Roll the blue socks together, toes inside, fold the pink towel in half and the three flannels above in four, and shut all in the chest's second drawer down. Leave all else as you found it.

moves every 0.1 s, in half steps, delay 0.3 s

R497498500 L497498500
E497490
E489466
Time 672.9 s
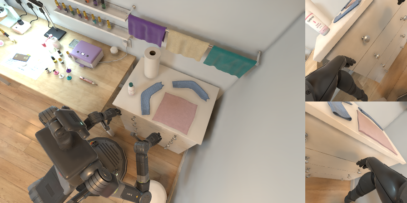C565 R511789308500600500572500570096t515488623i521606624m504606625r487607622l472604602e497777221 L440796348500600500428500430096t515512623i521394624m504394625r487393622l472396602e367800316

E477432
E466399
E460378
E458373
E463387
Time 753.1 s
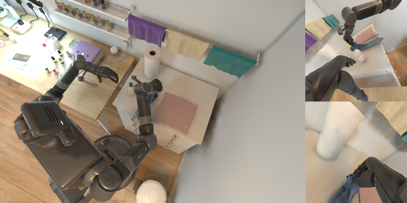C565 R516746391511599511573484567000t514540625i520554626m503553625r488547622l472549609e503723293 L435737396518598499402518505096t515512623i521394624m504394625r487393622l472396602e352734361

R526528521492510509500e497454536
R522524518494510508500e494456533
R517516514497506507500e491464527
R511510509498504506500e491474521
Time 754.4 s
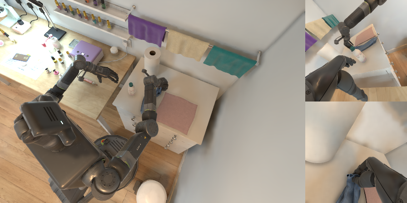C565 R526758400500600500581500558000t514541625i520554626m503553625r488547622l472549609e503706306 L435737396518598499402518505096t515512623i521394624m504394625r487393622l472396602e352734361

R503500497
R506502499t504533484e502492504
R509502502t503524489i500486494m501495497r500503500l500503501e502486507
R509498505t502511496i501493497m501498499r500505500l500504501e501482508
R506496505t501495499i501504499m501506500r500508500l500510501e498484509
R507494503t500499499i501500499m500501500r500505500l500505500e498484509
R509494502t500493499i500505499m500506500r500508500l500507500e498484509
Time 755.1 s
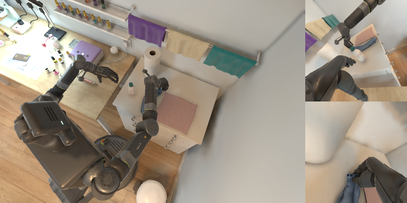C565 R527758401500600500581500558000t515540625i520554626m504553625r488549621l472551609e503705306 L435737396518598499402518505096t515512623i521394624m504394625r487393622l472396602e352735361

R510492503t500496500i500503500m500502501r500504500l501503499e498484509
R507490503t500492500i500508500m500508500r500508500l500508500e498484509
R507488503t500497500i500503500m500503500r500504500l500504500e499484507
R504480501501498498500t500493500i500507500m500507500r500508500l500508500e507486501
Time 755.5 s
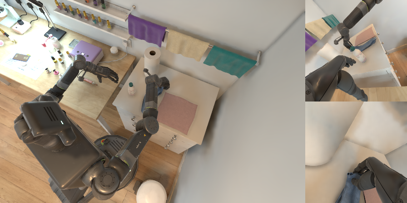C565 R528758402500600500581500558007t515536624i521558625m504558625r488557621l472559610e503702308 L435737396518598499402518505096t515512623i521394624m504394625r487393622l472396602e352734361

R501472498503498497500t500490500i500510500m500511500r500510500l501510500e515488494
R498462496504496495500t500486500i500514500m500513500r500510500l500512500e526488487
R498456493507494495500t500499500i500501500m500501500r500501500l500501500e538484482
R491456485508488493500t500498500i500501500m500501500r500503500l500502500e550492471
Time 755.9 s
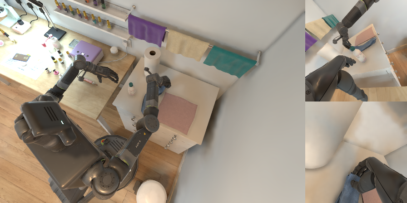C565 R529755403501600500581499559021t515529624i521565625m504565625r488565621l472567609e503699309 L435737396518598499402518505096t515512623i521394624m504394625r487393622l472396602e352735361

R486460476508482493500t500494500i500505500m500506500r500508500l500507500
R477464461508478493500t500489500i500511500m500511500r500511500l500511500
R470466448508476493500t500492500i500508500r500508500
R462472433508476493500
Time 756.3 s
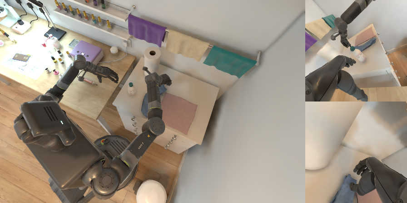C565 R528748402505600505577493563035t515522624i521572625m504572625r488572621l472575610e511697305 L435737396518598499402518505096t515512623i521394624m504394625r487393622l472396602e352734361

R458478425506476492500e555512426
R456482421506476492500e549510427
R458486422508476493500e544510427
R464494427507476495500e538512428
